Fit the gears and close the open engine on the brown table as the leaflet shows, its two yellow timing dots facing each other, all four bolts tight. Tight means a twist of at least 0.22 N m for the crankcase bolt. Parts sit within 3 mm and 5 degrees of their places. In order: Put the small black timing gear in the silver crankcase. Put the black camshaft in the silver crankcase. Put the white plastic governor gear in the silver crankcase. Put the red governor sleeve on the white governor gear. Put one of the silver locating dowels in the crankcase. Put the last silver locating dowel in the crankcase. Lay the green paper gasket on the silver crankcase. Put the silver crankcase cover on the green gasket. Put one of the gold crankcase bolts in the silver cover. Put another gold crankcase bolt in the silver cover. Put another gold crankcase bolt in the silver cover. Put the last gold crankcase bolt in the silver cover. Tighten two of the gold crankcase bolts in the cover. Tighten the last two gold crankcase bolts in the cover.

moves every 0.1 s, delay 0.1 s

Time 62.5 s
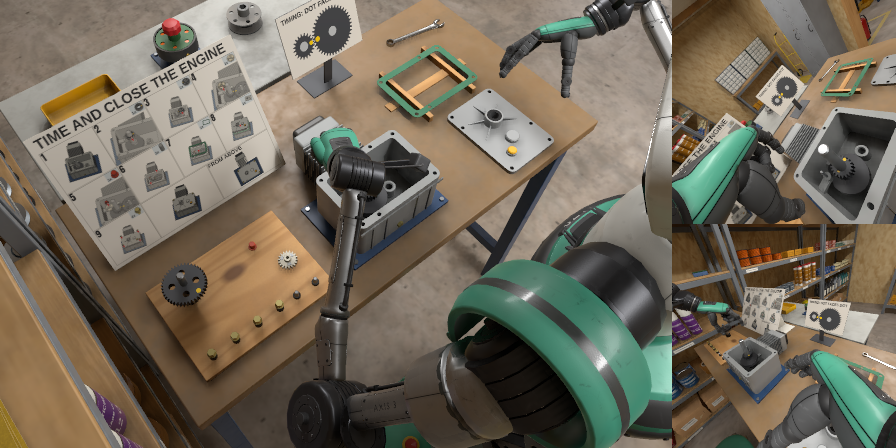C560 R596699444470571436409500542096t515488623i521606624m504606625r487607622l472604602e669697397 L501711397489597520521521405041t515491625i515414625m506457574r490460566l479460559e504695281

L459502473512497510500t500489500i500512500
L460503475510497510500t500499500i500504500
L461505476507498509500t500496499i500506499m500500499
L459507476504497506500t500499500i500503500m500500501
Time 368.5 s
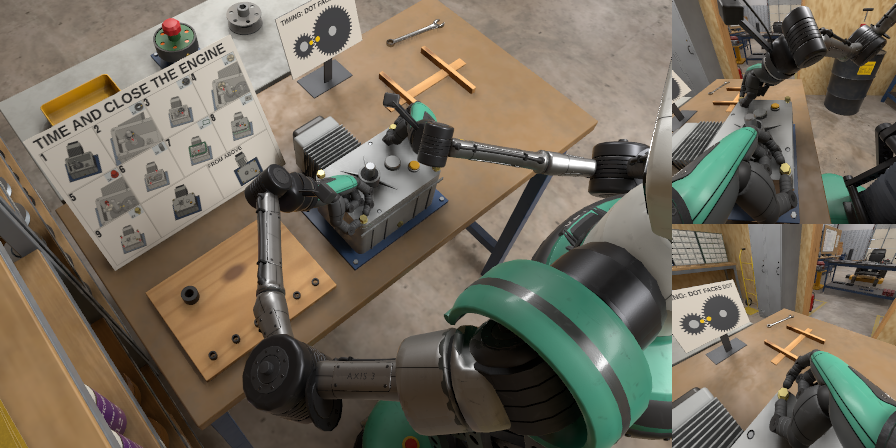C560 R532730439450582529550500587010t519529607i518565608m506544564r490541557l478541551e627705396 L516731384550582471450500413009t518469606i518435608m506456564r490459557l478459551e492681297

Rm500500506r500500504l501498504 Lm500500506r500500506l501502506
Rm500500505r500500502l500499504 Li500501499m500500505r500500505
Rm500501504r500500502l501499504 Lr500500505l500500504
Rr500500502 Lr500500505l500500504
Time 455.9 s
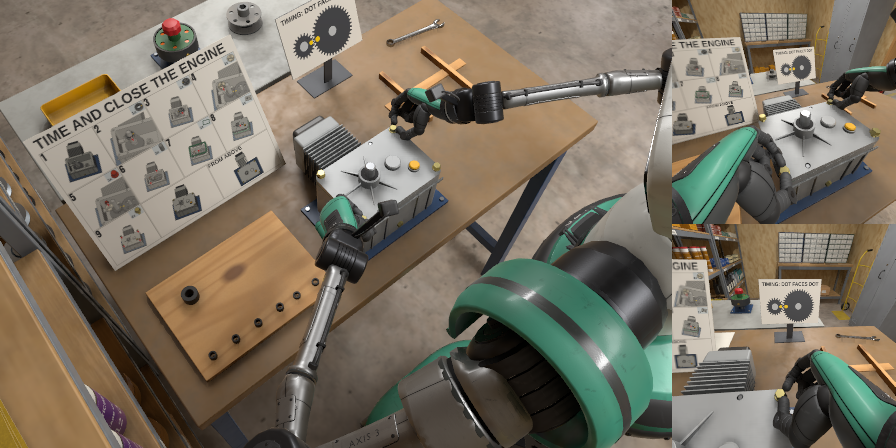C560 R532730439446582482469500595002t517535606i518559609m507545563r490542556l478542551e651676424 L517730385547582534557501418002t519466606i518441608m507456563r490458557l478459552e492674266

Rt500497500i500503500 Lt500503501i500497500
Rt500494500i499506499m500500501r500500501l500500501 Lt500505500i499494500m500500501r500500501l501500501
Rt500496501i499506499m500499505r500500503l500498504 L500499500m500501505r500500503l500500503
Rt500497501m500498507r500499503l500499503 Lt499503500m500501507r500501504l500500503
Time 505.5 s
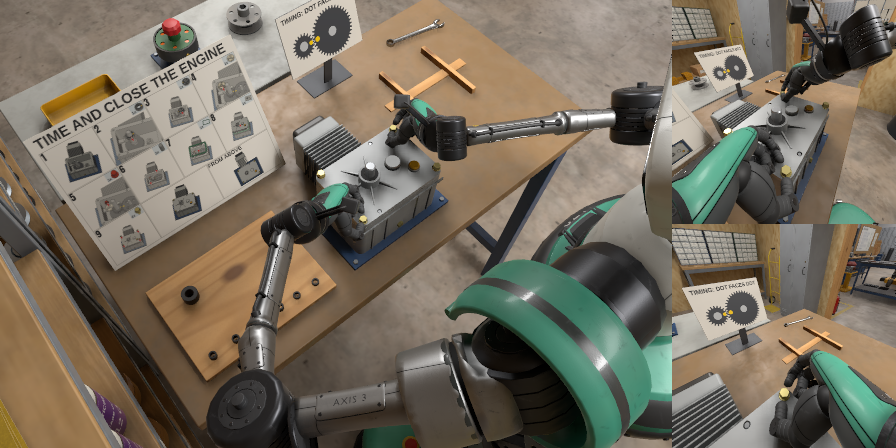C560 R531730438445582518531500595011t517529606i518566608m506544574r490540566l479539559e634690416 L516731385558582499500499400011t518472606i518435608m506457574r490460566l479460559e485668281

L503502497502485501500l500501501
L503501497501481501500
L502501497500480500500
L501501498500479500500
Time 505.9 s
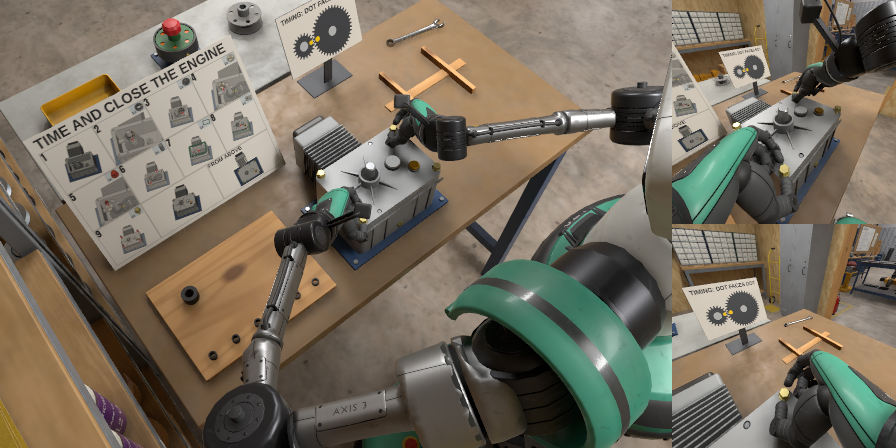C560 R531730438445582518531500595011t517529606i518566608m506544574r490540566l479539559e634690416 L517731385555582512520501402011t518471606i518435607m506457574r490460566l479461560e485666276

L501501498500479500500
L502501498500479500500i499499501
L501501498500479500500
L501501498500479500500
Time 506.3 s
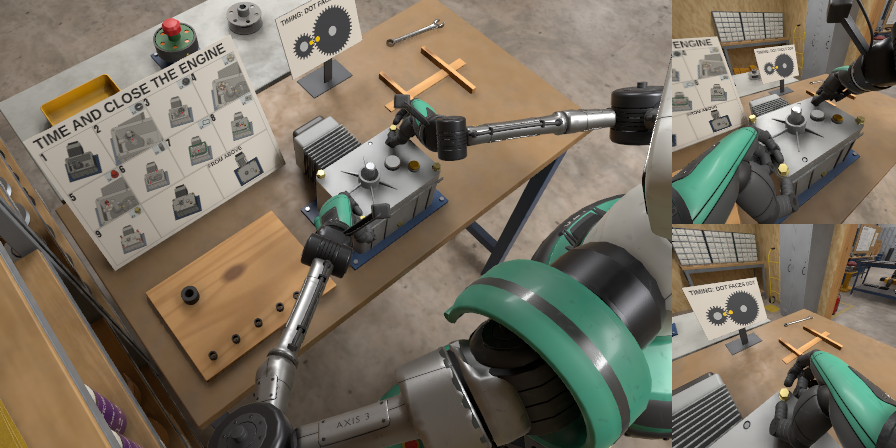C560 R531730438445582518531500595011t517529606i518566608m506544574r490540566l479539559e634690416 L517731385549582529550501413011t518471606i517434608m506457574r490460566l479461560e488668270

L500501499500479500500
L500501499500479500500
L500501499500479500500
L501501499499478500500
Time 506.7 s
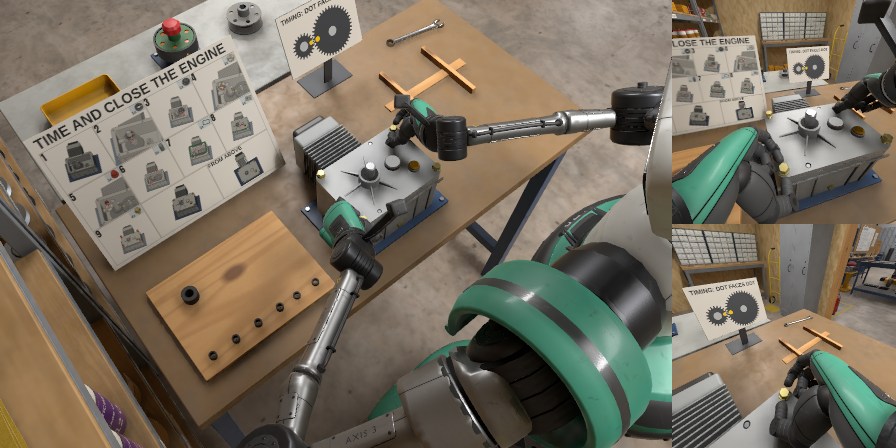C560 R531730438445582518531500595011t517529606i518566608m506544574r490540566l479539559e634690416 L517731384540582541570501428011t518471606i517434608m506457574r490460566l479461560e491673267

L501501499500478500500
L501501499500479500500
L501501499500479500500e511521509
L501501499499479500500
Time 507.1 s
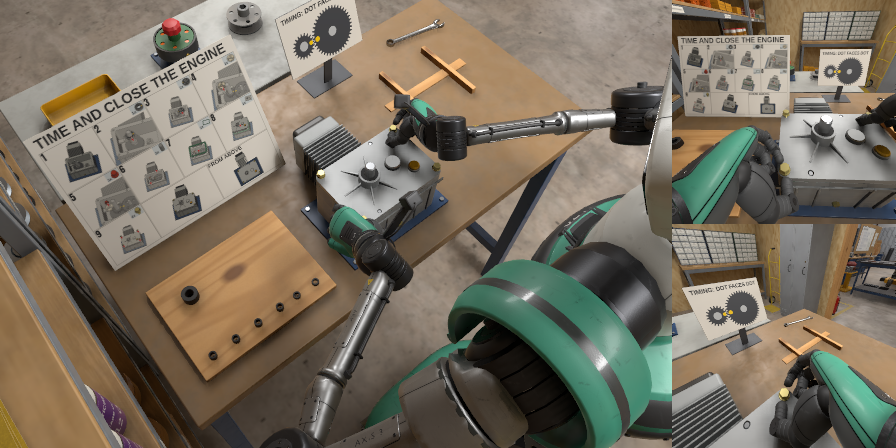C560 R531730438445582518531500595011t517529606i518566608m506544574r490540566l479539559e634690416 L517731384527582551588501452011t518471606i517434608m506457574r490460566l479461560e496681268

L502501500499479500500i500501500
L502501500499479500500
L502501500500479500500
L502501499500479500500
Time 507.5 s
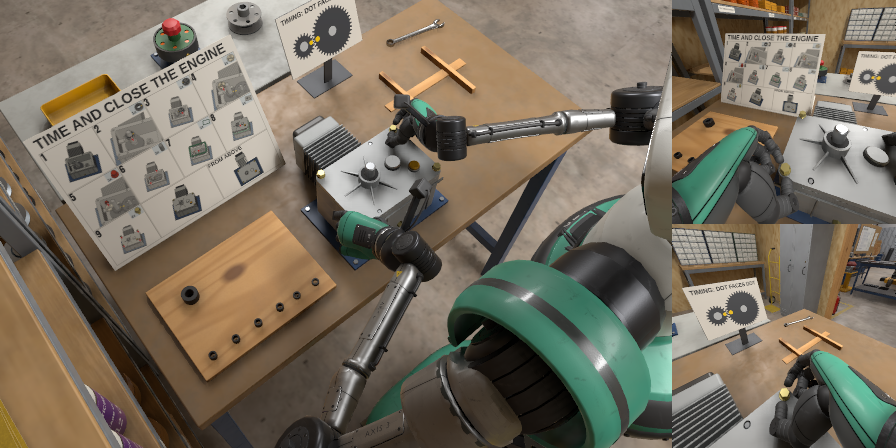C560 R531730438445582518531500595011t517529606i518566608m506544574r490540566l479539559e634690416 L517731384511582556598501479011t518472606i517435608m506457574r490460566l479461560e501690273

L502501500499481500500e516518519
L501501500499488500500
hold
hold
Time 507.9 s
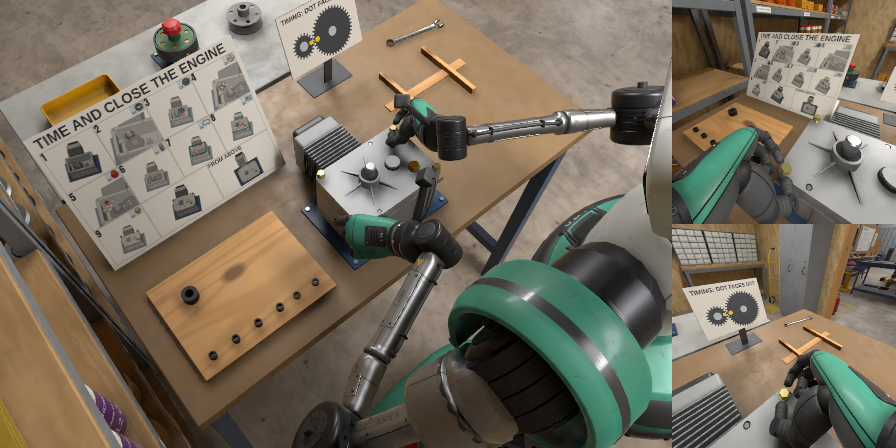C560 R531730438445582518531500595011t517529606i518566608m506544574r490540566l479539559e634690416 L517732384499582557600501501011t518472606i517435608m506457574r490460566l479461560e507697280

Lt500497500
Lt500495500
hold
hold
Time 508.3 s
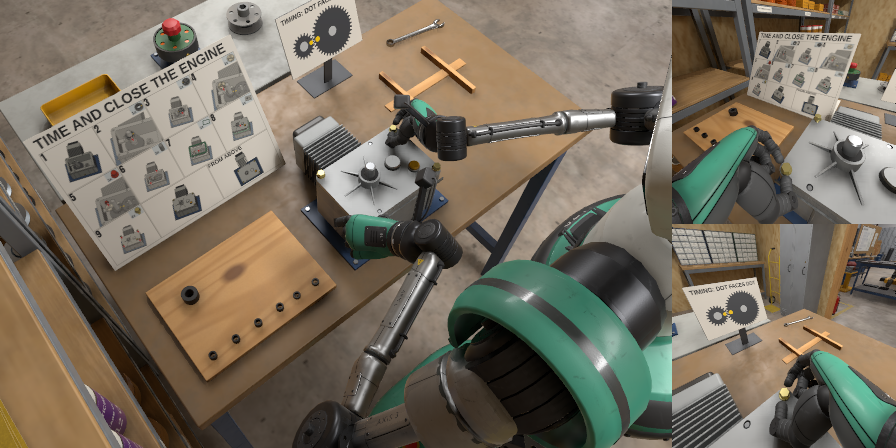C560 R531730438445582518531500595011t517529606i518566608m506544574r490540566l479539559e634690416 L517732384499582557600501500008t517468606i517434608m506457574r490460566l479461560e507697280

Lt500498500
Lt500498500
Lt500498500
hold
Lt500498500
hold
Lt500498500
Lt500502499
Lt501498498i501505498m500500499r500499499l500499499
Lm500500498r500499498l500499498
Lm500500498
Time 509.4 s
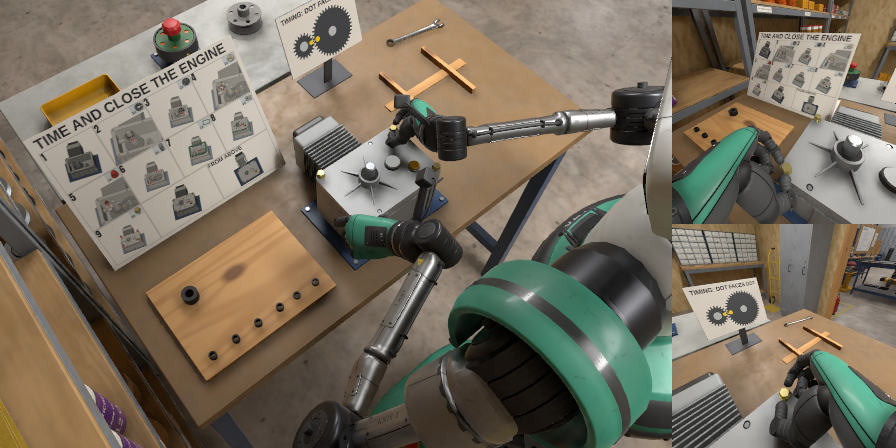C560 R531730438445582518531500595011t517529606i518566608m506544574r490540566l479539559e634690416 L517732384499582557600501500004t518466605i518438607m506457573r490459565l478460559e507697280

Lt500498500m500500498r500500498l501500498
Lt500498500i500502500
Lt500497499i500503499m500500498r500500498l500500498
Lt500497499i501504499
Lt500496498i501505498m500499498r500499498
L501501500t500495498i501506498m500500497r500499498l500499498
L501503501i501507497m500500497r500500497
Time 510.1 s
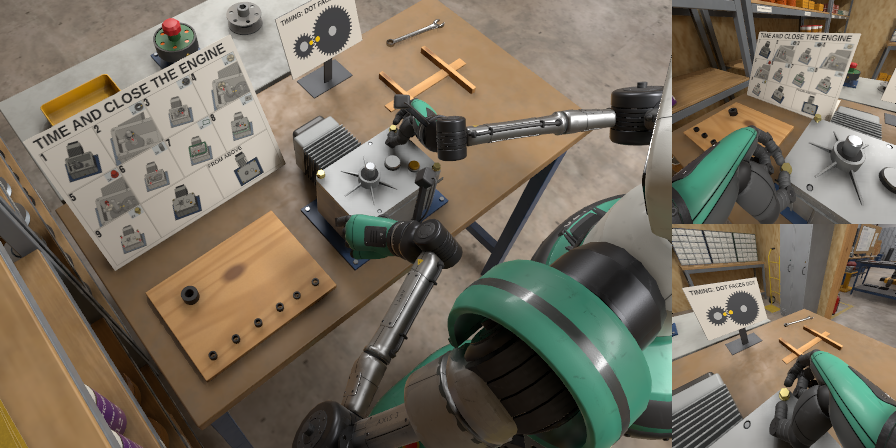C560 R531730438445582518531500595011t517529606i518566608m506544574r490540566l479539559e634690416 L517732384499582557600501500001t518463605i518439607m506456569r490459561l478460556e507697280

L500504501t500494498i501508497m500500497r500500497l501499498
L500505500t501493497m500500497l500499498
Lm500499498r499499498
Li502508496l500500499
Lm500500501r500499500
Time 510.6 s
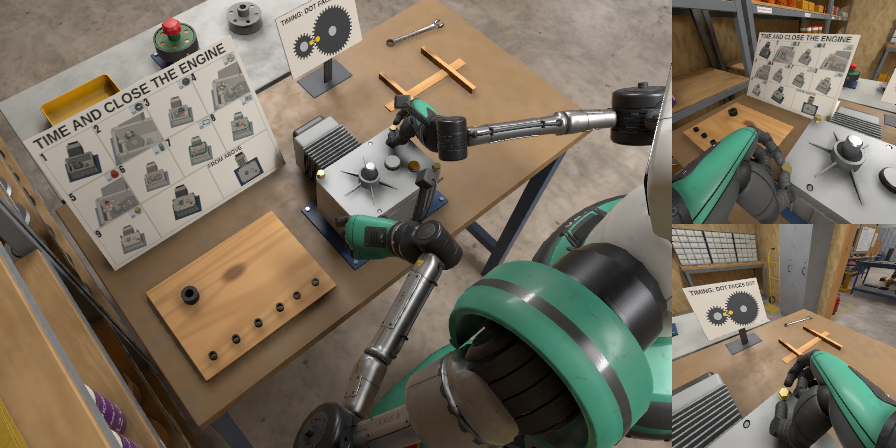C560 R531730438445582518531500595011t517529606i518566608m506544574r490540566l479539559e634690416 L517732384499582557600501500001t518463605i519439607m506456564r490458557l478459552e507697279

Lr500500501l501501501
Li501509496m500500502
L500504501499504500500r500500501
L500504501499510500500t500492497i501510496
L500504501500514500500
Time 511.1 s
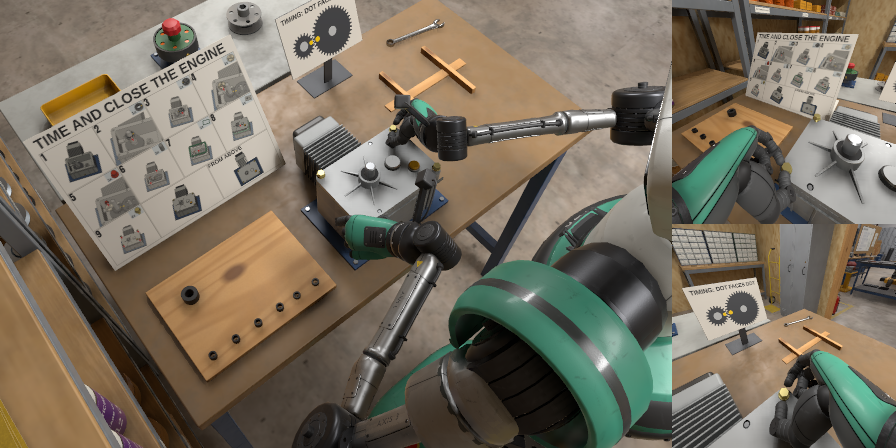C560 R531730438445582518531500595011t517529606i518566608m506544574r490540566l479539559e634690416 L517732384501582557600501497001t518463605i518439607m506456566r490458559l479460553e507697279

L500504501500515499500
L500504501499515499500
L500504502499515500500t500491496i502511495
L501504502500512500500
